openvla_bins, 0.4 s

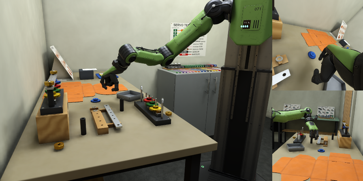R -133 2 997, -3 96 27, -78 -20 60, 22, tips 17 21 107, 17 72 108, 7 43 74, -10 40 66. Base. Camera 312, 0 -97 -24

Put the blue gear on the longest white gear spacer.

78 140 158 128 125 127 58 128 128 128 128 128 128 128 128 128 128 128 128 128 128 128
